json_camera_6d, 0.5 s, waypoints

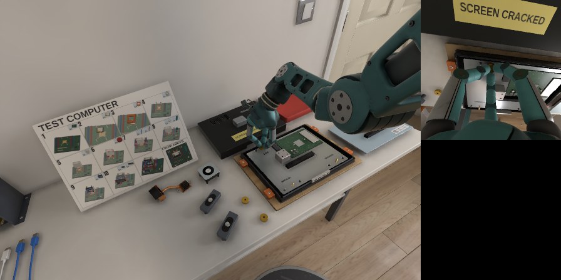R 182 9 709, 14 73 67, 99 -15 -5, 9, tips 0 -10 153, 12 7 154, -12 7 154. Base. Camera 559, -13 -73 -67
{"arm": {"position": [0.182, 0.009, 0.709], "rotation": [-0.062, -0.664, 0.745, 0.988, -0.145, -0.047], "gripper": 0.009, "thumb": [0.000, -0.010, 0.153], "index": [0.012, 0.007, 0.154], "middle": [-0.012, 0.007, 0.154]}, "base": [0.000, 0.000, 0.000]}

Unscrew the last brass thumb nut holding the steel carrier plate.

{"arm": {"position": [0.183, 0.016, 0.713], "rotation": [0.666, -0.567, 0.484, 0.733, 0.380, -0.564], "gripper": 0.005, "thumb": [0.000, -0.011, 0.152], "index": [0.009, 0.005, 0.152], "middle": [-0.010, 0.006, 0.152]}, "base": [0.000, 0.000, 0.000]}
